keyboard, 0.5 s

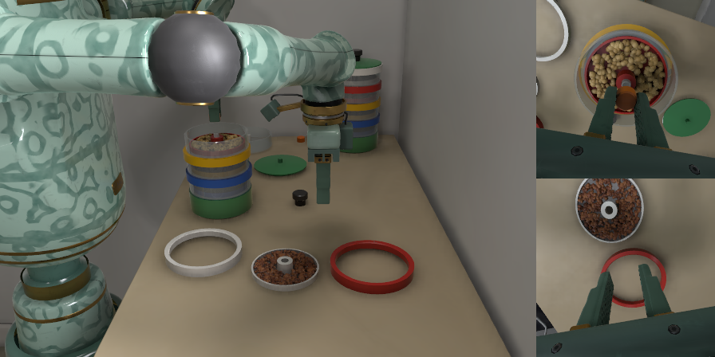R 77 356 757, 0 100 0, 9 0 100, 30. L -118 293 1010, 0 100 0, -1 0 100, 22. Base. Camera 1324, -1 40 92, 100 4 0

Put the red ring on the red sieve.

R> d49 f62 s64 e1 L> x21
